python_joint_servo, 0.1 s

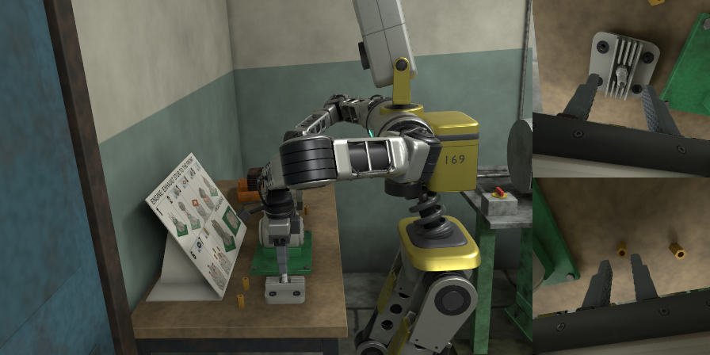R joints 83 70 -98 131 -101 81 -117, 316 -250 67, 0 1 -100, 0 -100 -1, 25. L joints 107 47 -121 127 89 -68 77, 338 170 83, 0 0 -100, 0 -100 0, 54. Torso joints 430. Base. Camera 234 1195 616, 12 -95 -30, -99 -10 -8
right.servo_j([1.453, 1.219, -1.714, 2.295, -1.766, 1.406, -2.049])
right.gripper.move(0.025)
left.servo_j([1.871, 0.813, -2.111, 2.211, 1.554, -1.193, 1.344])
left.gripper.move(0.054)
torso.move(0.430)
base.move(0.000, 0.000, 0.000)

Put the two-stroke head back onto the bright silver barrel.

left.servo_j([1.868, 0.810, -2.112, 2.213, 1.546, -1.190, 1.351])
